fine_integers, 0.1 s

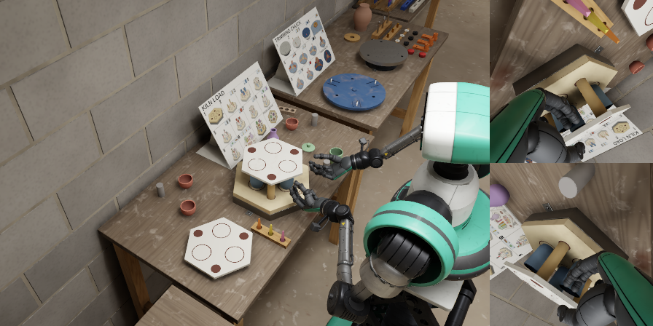R 479 -271 155, 80 51 31, 29 14 -95, 27, tips 15 26 124, 23 68 125, 6 68 125, -10 41 66, -22 39 59. L 467 -109 157, 90 -28 34, -32 11 94, 26, tips 15 -26 124, 24 -67 125, 6 -68 125, -10 -40 66, -21 -39 60. Base. Camera -38 897 1322, 43 -59 -68, -82 -58 -1
47856,-27093,15470,-11568,6006,-8957,2657,1544,2602,12445,2348,6754,12515,639,6764,12496,-1024,4055,6569,-2169,3946,5929,46651,-10912,15702,10454,7760,10842,2648,1516,-2589,12395,2408,-6716,12514,637,-6758,12482,-1009,-4022,6605,-2109,-3881,5960,0,0,0

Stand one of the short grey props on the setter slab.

47845,-27092,15481,-11569,6006,-8957,2613,1549,2612,12445,2311,6820,12553,643,6772,12493,-1026,4058,6559,-2105,3960,5843,46642,-10897,15698,10458,7759,10844,2630,1540,-2560,12408,2426,-6750,12521,638,-6816,12534,-1023,-4081,6533,-2157,-3882,5974,-6,3,-1
